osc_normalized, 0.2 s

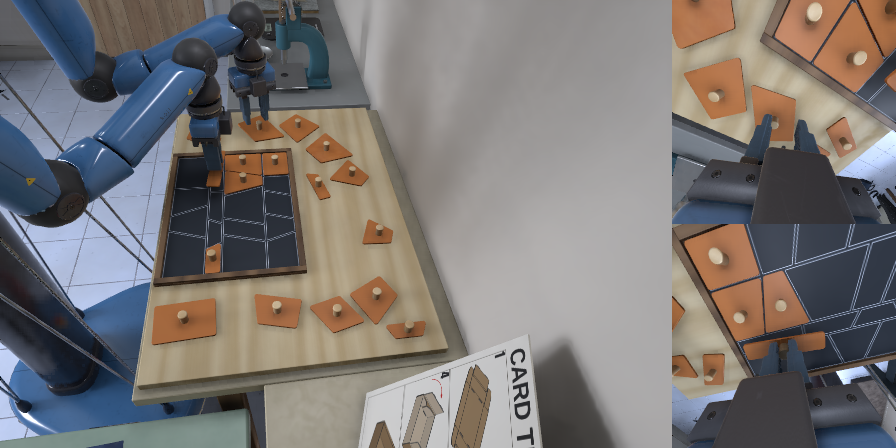R 354 115 80, 0 -1 -100, -8 -100 1, 14. L 443 285 75, 0 0 -100, -94 -35 1, 34. Base. Camera 473 -619 682, 14 66 -74, 99 -14 6

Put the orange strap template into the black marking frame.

[-0.020, 0.101, -0.023, 0.001, 0.002, 0.091, 1.00, 0.023, 0.095, -0.022, -0.012, -0.007, -0.121, 0.27, 0.000, 0.000, 0.000]
